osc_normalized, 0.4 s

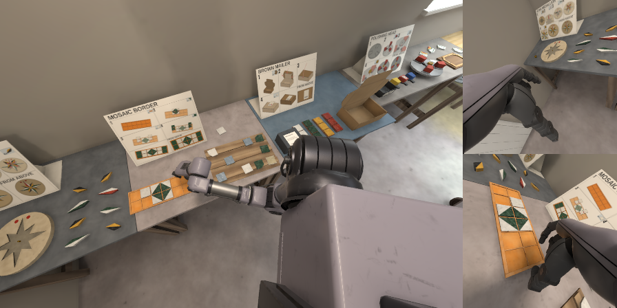R 451 -305 64, 1 0 -100, 98 -20 1, 32, tips 15 14 110, 24 78 111, 5 44 74, -11 40 66, -27 37 59. L 563 267 289, 0 0 -100, -100 0 0, 72, tips 15 12 123, 26 -105 125, 5 -44 74, -11 -40 66, -27 -38 60. Base. Head -78 61. Camera 173 -64 848, 10 -47 -88, -98 -20 0

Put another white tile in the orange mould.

[-0.547, -0.259, 0.015, 0.002, -0.003, -0.429, 0.34, 0.000, 0.000, 0.000, 0.000, 0.000, 0.000, 0.000, 0.000, 0.000, 0.000, 0.000, 0.000, 0.000, 0.000, 0.000, 0.000, 0.000, 0.000, 0.000, 0.000, 0.000, -0.49, 0.000, 0.000, 0.000, 0.000, 0.000, 0.000, 0.000, 0.000, 0.000, 0.000, 0.000, 0.000, 0.000, 0.000, 0.000, 0.000, 0.000, 0.000, 0.000, 0.000]
